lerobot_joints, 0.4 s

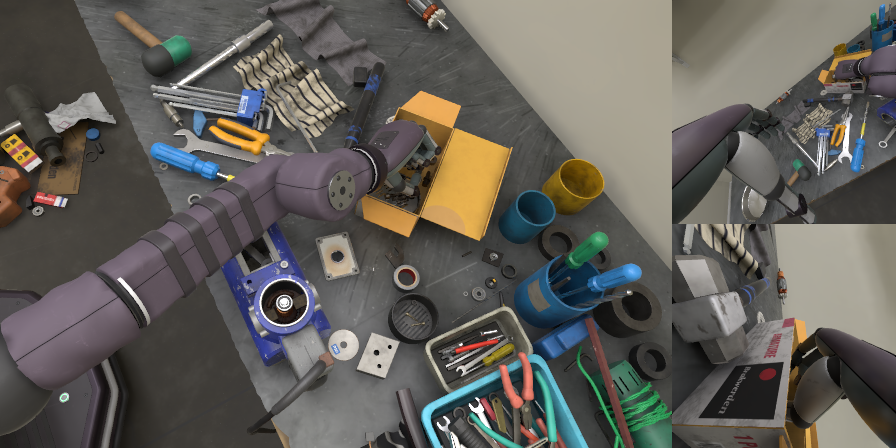R joints 0 70 19 43 -75 14 -8, 969 -143 41, 61 -33 -72, 65 72 22, 0, tips 17 31 122, 17 51 123, 7 36 70, -9 34 61, -23 34 55. L joints -21 11 6 82 -36 63 29, 611 174 333, 0 0 -100, -100 0 0, 114, tips 15 24 137, 21 -109 141, 4 -109 140, -13 -110 136, -28 -111 118. Torso joints 278. Camera 622 -392 690, 26 33 -91, 87 -49 7
{"right_j1.pos": -0.4, "right_j2.pos": 70.4, "right_j3.pos": 19.3, "right_j4.pos": 42.5, "right_j5.pos": -75.2, "right_j6.pos": 14.5, "right_j7.pos": -8.2, "right_grip.pos": 0, "right_thumb_x.pos": 16.6, "right_thumb_y.pos": 30.9, "right_thumb_z.pos": 121.9, "right_index_x.pos": 17.0, "right_index_y.pos": 51.2, "right_index_z.pos": 122.6, "right_middle_x.pos": 7.2, "right_middle_y.pos": 36.1, "right_middle_z.pos": 70.0, "right_ring_x.pos": -9.1, "right_ring_y.pos": 34.5, "right_ring_z.pos": 61.5, "right_little_x.pos": -22.8, "right_little_y.pos": 33.9, "right_little_z.pos": 54.6, "left_j1.pos": -20.5, "left_j2.pos": 11.0, "left_j3.pos": 6.0, "left_j4.pos": 81.5, "left_j5.pos": -36.2, "left_j6.pos": 63.3, "left_j7.pos": 29.0, "left_grip.pos": 100, "left_thumb_x.pos": 15.0, "left_thumb_y.pos": 24.4, "left_thumb_z.pos": 137.4, "left_index_x.pos": 21.1, "left_index_y.pos": -109.2, "left_index_z.pos": 140.6, "left_middle_x.pos": 4.0, "left_middle_y.pos": -109.3, "left_middle_z.pos": 140.5, "left_ring_x.pos": -12.5, "left_ring_y.pos": -110.0, "left_ring_z.pos": 135.9, "left_little_x.pos": -28.1, "left_little_y.pos": -111.1, "left_little_z.pos": 118.1, "t1.pos": 277.9}

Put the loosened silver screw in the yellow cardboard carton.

{"right_j1.pos": 1.1, "right_j2.pos": 72.4, "right_j3.pos": 22.8, "right_j4.pos": 40.7, "right_j5.pos": -73.9, "right_j6.pos": 14.7, "right_j7.pos": -12.7, "right_grip.pos": 0, "right_thumb_x.pos": 16.8, "right_thumb_y.pos": 33.6, "right_thumb_z.pos": 121.4, "right_index_x.pos": 18.1, "right_index_y.pos": 47.8, "right_index_z.pos": 120.3, "right_middle_x.pos": 7.2, "right_middle_y.pos": 36.2, "right_middle_z.pos": 70.2, "right_ring_x.pos": -9.1, "right_ring_y.pos": 35.3, "right_ring_z.pos": 60.8, "right_little_x.pos": -22.8, "right_little_y.pos": 33.9, "right_little_z.pos": 54.7, "left_j1.pos": -20.5, "left_j2.pos": 11.0, "left_j3.pos": 6.0, "left_j4.pos": 81.6, "left_j5.pos": -36.2, "left_j6.pos": 63.3, "left_j7.pos": 29.0, "left_grip.pos": 100, "left_thumb_x.pos": 15.0, "left_thumb_y.pos": 24.4, "left_thumb_z.pos": 137.4, "left_index_x.pos": 21.1, "left_index_y.pos": -109.2, "left_index_z.pos": 140.6, "left_middle_x.pos": 4.0, "left_middle_y.pos": -109.3, "left_middle_z.pos": 140.5, "left_ring_x.pos": -12.5, "left_ring_y.pos": -110.0, "left_ring_z.pos": 135.9, "left_little_x.pos": -28.1, "left_little_y.pos": -111.1, "left_little_z.pos": 118.1, "t1.pos": 277.9}
